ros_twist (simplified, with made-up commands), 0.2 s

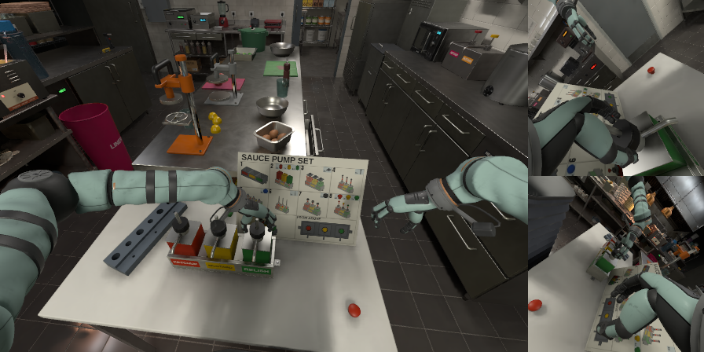R 416 -262 287, 0 0 -100, 26 97 0, 44, tips 12 11 105, 18 67 106, 3 67 106. L 441 62 197, 0 0 -100, -25 97 0, 55, tips 12 -5 105, 20 -73 105, 5 -73 106. Base. Head 6 41. Camera 86 7 721, 74 7 -67, 10 -100 0

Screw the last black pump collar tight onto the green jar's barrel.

right_twist: {linear: {x: 0.001, y: -0.002, z: -0.001}, angular: {x: 0.00, y: 0.00, z: 0.00}}
right_gripper: {position: 0.044}
right_thumb: {thumb_x: 0.000, thumb_y: 0.000, thumb_z: 0.000}
right_index: {index_x: 0.000, index_y: 0.000, index_z: 0.000}
right_middle: {middle_x: 0.000, middle_y: 0.000, middle_z: 0.000}
left_twist: {linear: {x: -0.001, y: -0.001, z: -0.003}, angular: {x: 0.02, y: 0.02, z: 0.03}}
left_gripper: {position: 0.055}
left_thumb: {thumb_x: 0.000, thumb_y: 0.000, thumb_z: 0.000}
left_index: {index_x: 0.000, index_y: 0.000, index_z: 0.000}
left_middle: {middle_x: 0.000, middle_y: 0.000, middle_z: 0.000}
cmd_vel: {linear: {x: 0.000, y: 0.000}, angular: {z: 0.00}}
head: {pan: 0.00, tilt: 0.00}
